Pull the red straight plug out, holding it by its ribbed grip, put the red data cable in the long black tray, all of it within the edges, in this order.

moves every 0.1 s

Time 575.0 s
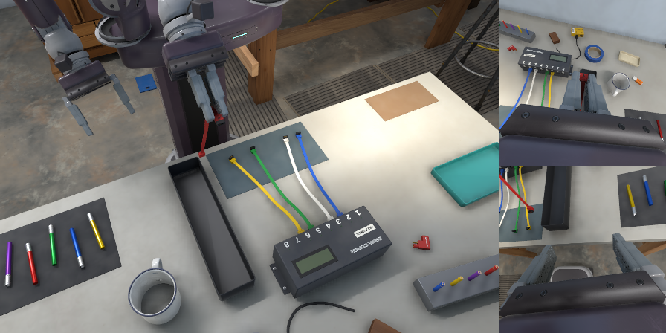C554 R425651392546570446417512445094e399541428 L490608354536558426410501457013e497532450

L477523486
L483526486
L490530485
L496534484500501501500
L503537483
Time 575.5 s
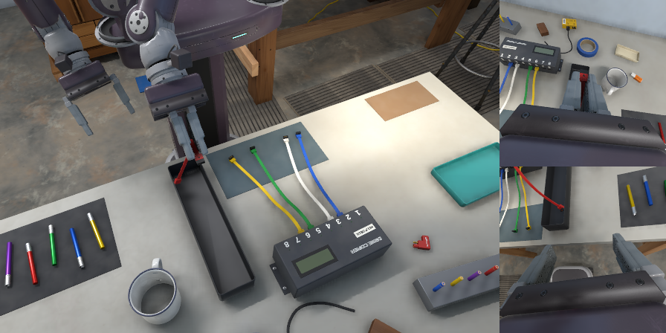C554 R425651393546570446417512445094e399541428 L483623345535558427410500457013e489544439

L508540482501501501500
L512541480
L514541478501500501500
L516541476502500502500
L516542475502501502500
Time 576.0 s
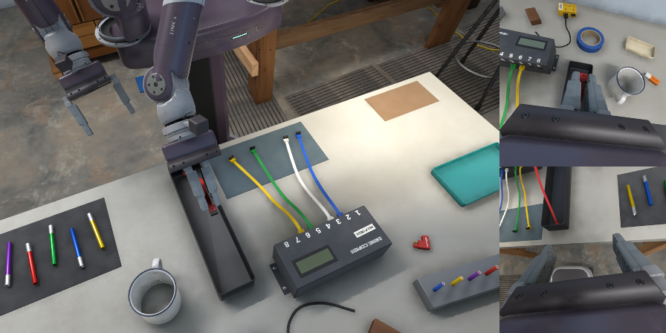C554 R425651392546570446417512445094e399541428 L488645331534562429410500457013e489560425

L516542476502501502500
L516542479502501501500
L514541482502501501500
L512540485502501502500
L510535489
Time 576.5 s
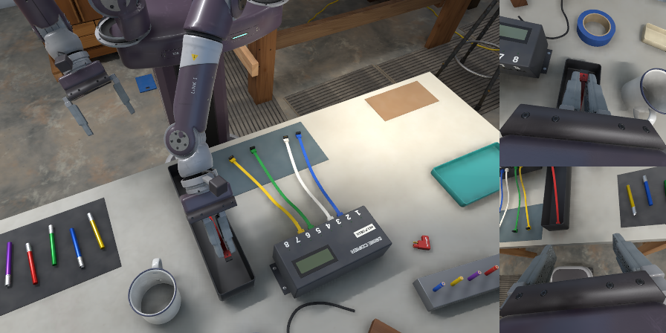C554 R425651392546570446417512445094e399541428 L494667319532566432410501457013e492581413

Re499503491 L509532493501500501500e502540484
L508527497
L506524500
L505518503
L504514505
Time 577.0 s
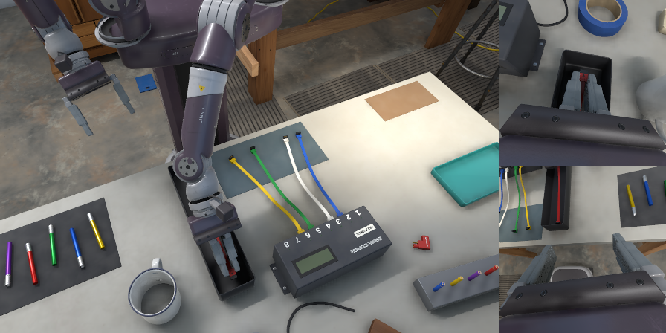C554 R425651392546570446417512445094e399541428 L496679316532567433410501457013e493595409

L503509505
L503504505
L503501506
hold
L503499506500500500500
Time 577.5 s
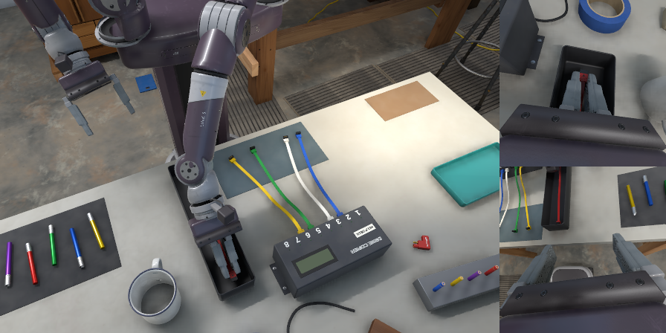C554 R425651392546570446417512445094e399541428 L496682316532567433409501457013e493598409

hold
hold
L502499505500500500512
hold
hold
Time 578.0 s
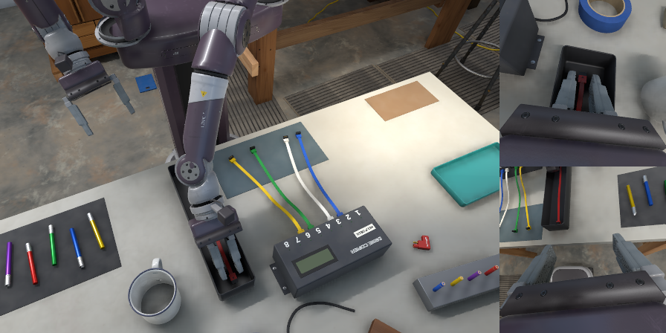C554 R425651392546570446417512445094e399541428 L496682316532567433409501457025e493598409

L502498506
L502497506
L502492506
L502485507
L501476508
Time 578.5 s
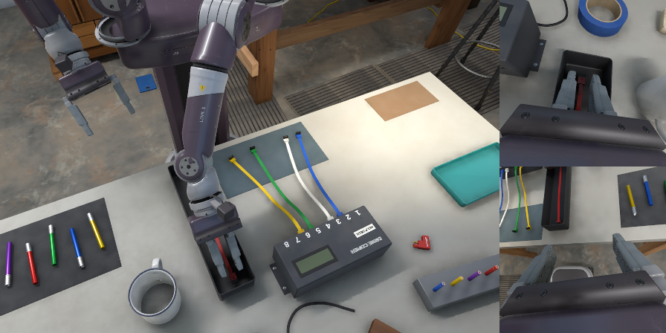C554 R425651392546570446417512445094e399541428 L496678316532567433409501458025e493595409

L501468509
L504462513499499500500
L507460517498498499500
L512462523496496498500
L516465528495495497500
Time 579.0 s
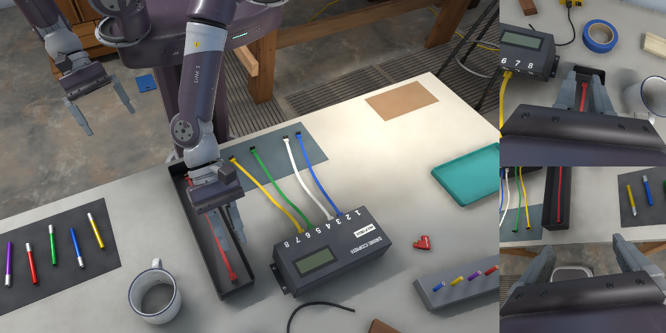C554 R425651392546570446417512445094e399541428 L499658324535564431411500455025e493574414

L517469529495495497500
L516474527495495497500
L513480521497496497500
L509487514498497498500
L506495508
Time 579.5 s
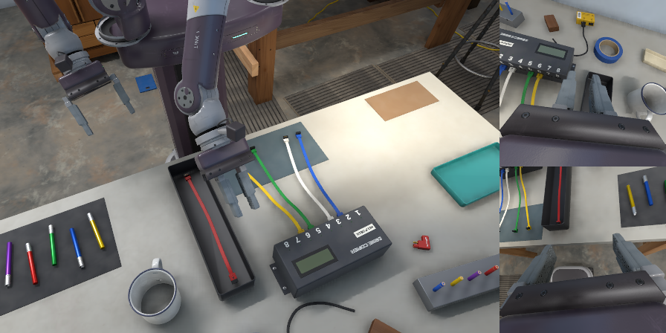C554 R425651393546570446417512445094e399541428 L504647333541557429413500450025e495561421

L503498504
hold
hold
hold
hold
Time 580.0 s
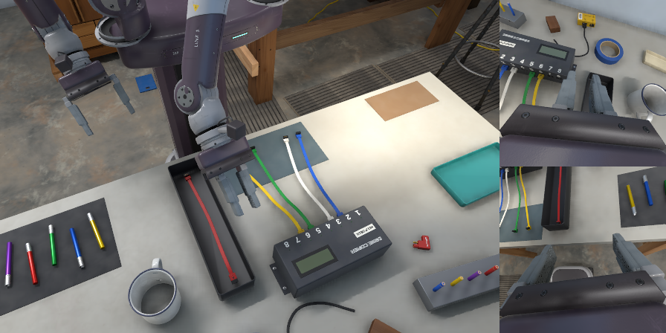C554 R425651392546570446417512445094e399541428 L504647334541557429414500450025e495561421

hold
hold
hold
hold
hold
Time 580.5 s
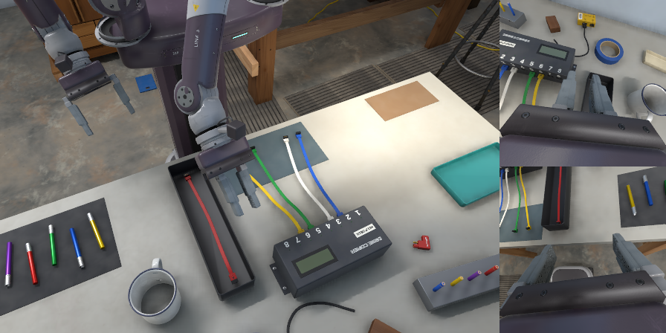C554 R425651392546570446417512445094e399541428 L504647333541557429414500449025e495561421

done
